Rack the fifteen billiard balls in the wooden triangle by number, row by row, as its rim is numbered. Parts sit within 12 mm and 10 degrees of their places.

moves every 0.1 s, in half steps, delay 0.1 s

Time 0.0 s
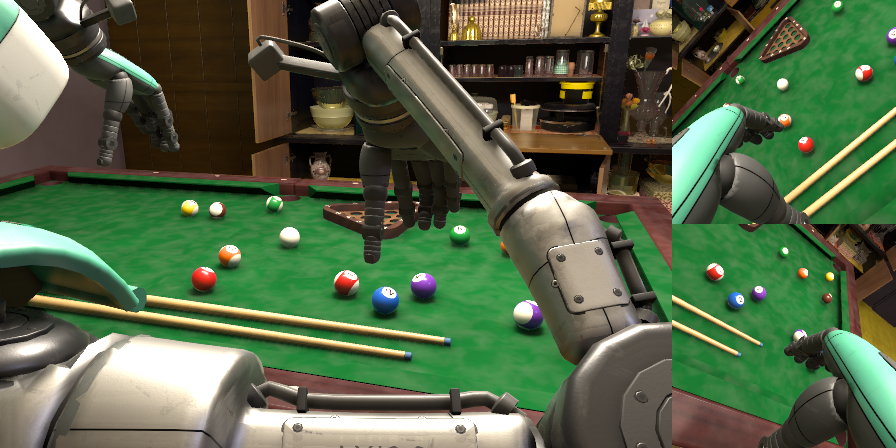C517 R513543385500600500545500589096t515488623i521606624m504606625r487607622l472604602e532540297 L435529439501600500455501411096t515512623i521394624m504394625r487393622l472396602e345514422

hold
Lm500502500
Li498500500m500519499r500511501l500502501
Li496500500m500544485r500542494l502524507
Li495500500m501556462r502564467l506554496
Lm502542456r503552448l507562468
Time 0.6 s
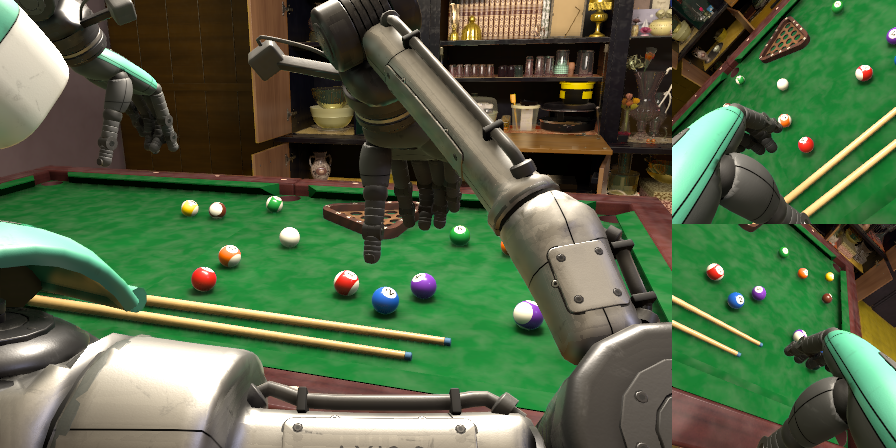C517 R513543385500600500545500589096t515488623i521606624m504606625r487607622l472604602e532540297 L435529439501600500455501411077t515512623i517395624m505447601r488449604l476436606e345514422

Li498500500m502519468r502525453l504539454
Ll502513465
Lm501502493l501500485
Lm500500495r500499497l501500497
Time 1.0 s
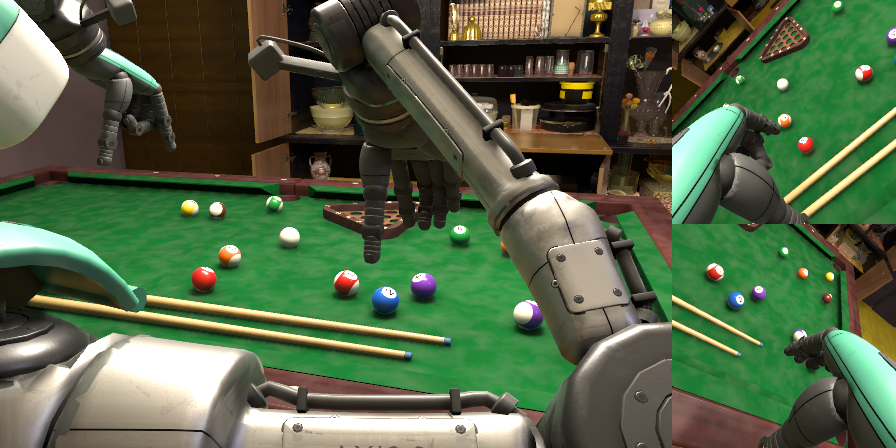C517 R513543385500600500545500589096t515488623i521606624m504606625r487607622l472604602e532540297 L435529439501600500455501411072t515512623i516395624m506457578r490461568l479462564e345514422

Rm500498500 Lr500500499l501500498
Ri498500500m500481499r500489501l500498501 Lr500499499l500500498
Ri496500500m500456485r500458494l502476507
Ri495500500m502444462r502436467l506446496 Ll500500498
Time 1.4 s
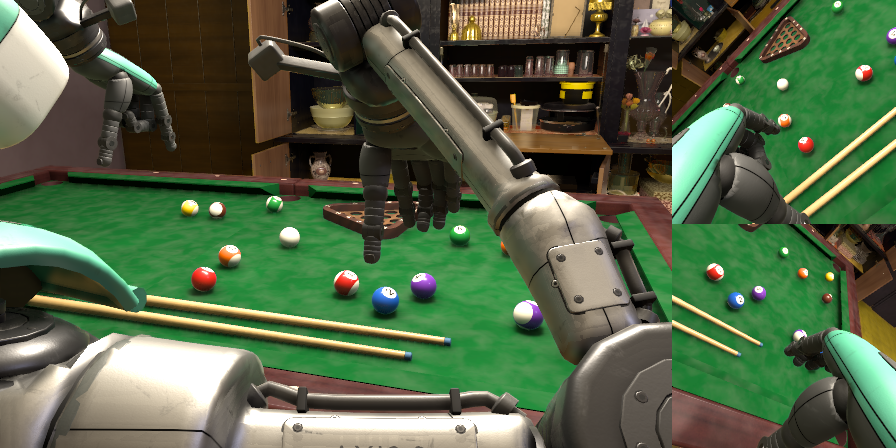C517 R513543385500600500545500589087t515488623i518605624m504574618r487579621l473590608e532540297 L435529439501600500455501411072t515512623i516394624m506456574r490460566l479462561e345514422

Rm502458456r503448447l507438468
Ri498500500m502481468r502475456l504461454
Rl502488462 Ll500499499
Rm500498493
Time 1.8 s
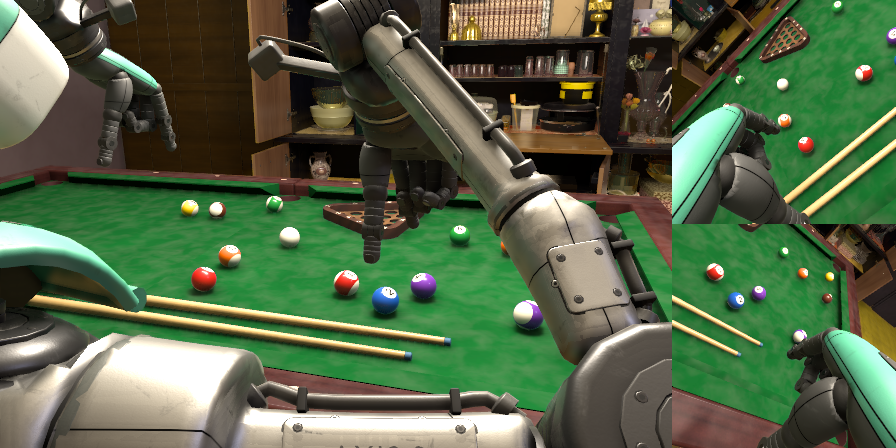C517 R513543385500600500545500589072t515488623i516605624m506544579r490539571l478539565e532540297 L435529439501600500455501411072t515512623i516394624m506456574r490460566l479461560e345514422

Ri499499500m500500495r500501495l501500494
R490504512502498499500t500506501i499494501 L496510509t500494501i500505501
R476514531504492500500t500511501i500489501l500500499 L490526524500498500500t500489501i500511501
R458524554506486499500t500512501i500486501 L482544543500496500500t500488501i500511501
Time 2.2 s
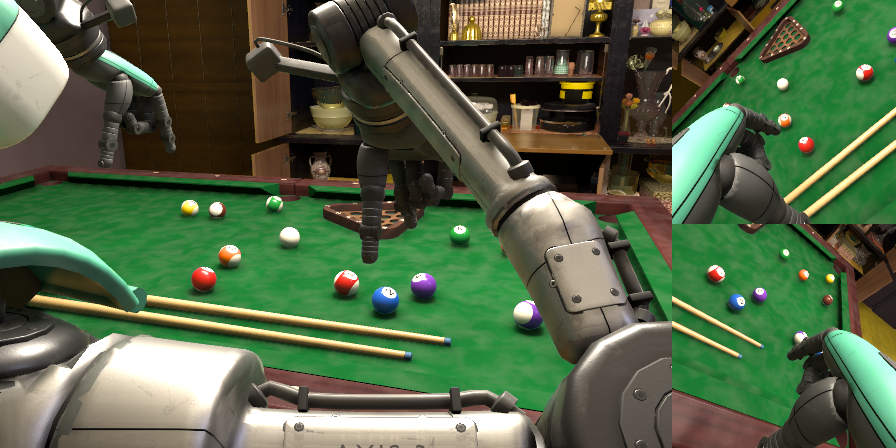C517 R511545388500600501543499590063t515493624i515599625m506544574r490540567l479539560e532541300 L434531441501600500455501411064t515507624i516400625m506456574r490459566l478461560e343516423

R445532570508484498500t500513500i500487500 L476558558500496500500t500487500i500513500
R438534579509482500500t500506500i500494500 L471566565500496500500t500495501i500506501
R435536582509480500500t500506500i500496500 L469570566500496500500t500481500i500520500m500500498r500500498l501500498
R435536582511480499500t500505500i500496500r500500499 L470570568500496500500t500496500i500503500m500501500r500501500l501500500e469530496
